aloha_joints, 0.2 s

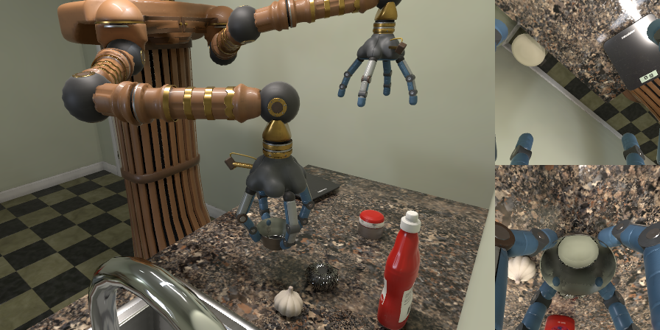R joints 48 83 -88 79 82 -91 -28, 790 -368 98, 0 0 -100, 52 86 0, 73, tips 0 -45 178, 46 0 178, 0 47 179, -46 0 178. L joints -43 102 83 74 81 99 -123, 798 156 321, 0 0 -100, 0 -100 0, 195, tips 0 110 179, 110 0 179, 0 -110 179, -110 0 179. Torso joints 370. Camera 1144 -898 505, -59 72 -37, 78 63 -1
[-0.752, 1.774, 1.453, 1.300, 1.406, 1.734, -2.145, 1.00, 0.000, 0.110, 0.179, 0.110, 0.000, 0.179, 0.000, -0.110, 0.179, -0.110, 0.000, 0.179, 0.837, 1.444, -1.527, 1.382, 1.434, -1.585, -0.488, 0.37, 0.000, -0.045, 0.178, 0.046, 0.000, 0.178, 0.000, 0.047, 0.179, -0.046, 0.000, 0.178, 0.370]

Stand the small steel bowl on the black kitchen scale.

[-0.752, 1.774, 1.453, 1.302, 1.407, 1.733, -2.146, 1.00, 0.000, 0.110, 0.179, 0.110, 0.000, 0.179, 0.000, -0.110, 0.179, -0.110, 0.000, 0.179, 0.837, 1.441, -1.526, 1.402, 1.430, -1.587, -0.469, 0.29, 0.000, -0.037, 0.176, 0.035, 0.000, 0.175, 0.000, 0.035, 0.175, -0.035, 0.000, 0.175, 0.370]
